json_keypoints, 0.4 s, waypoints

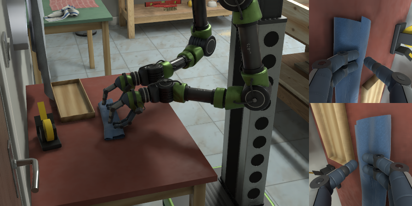R 495 -72 797, 71 0 -71, -71 0 -71, 8, tips 0 -14 145, 12 11 146, -12 10 145. L 494 87 797, 71 0 -71, 71 0 71, 8, tips 0 14 146, 12 -11 146, -12 -11 146. Base. Camera 704 1566 1650, -22 -86 -46, -97 25 -1
{"right": {"points": [410.0, -72.3, 881.9, 504.7, -71.7, 807.0, 485.3, -71.7, 787.5], "thumb": [0.0, -13.9, 145.3], "index": [11.5, 11.2, 145.8], "middle": [-11.5, 10.3, 145.5]}, "left": {"points": [409.0, 87.0, 882.1, 503.9, 87.2, 807.2, 484.1, 87.2, 787.4], "thumb": [0.0, 14.3, 145.7], "index": [11.5, -10.8, 145.8], "middle": [-11.5, -10.7, 145.8]}, "base": [0.0, 0.0, 0.000]}

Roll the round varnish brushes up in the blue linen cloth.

{"right": {"points": [424.7, -72.3, 880.8, 520.9, -71.8, 807.3, 498.5, -71.7, 784.9], "thumb": [0.0, -13.8, 145.7], "index": [11.5, 14.1, 146.8], "middle": [-11.5, 15.5, 147.7]}, "left": {"points": [422.1, 87.0, 880.9, 518.6, 87.3, 807.7, 495.5, 87.3, 784.5], "thumb": [0.0, 14.7, 144.9], "index": [11.5, -15.2, 147.8], "middle": [-11.5, -15.1, 147.7]}, "base": [-0.1, 0.0, 0.000]}
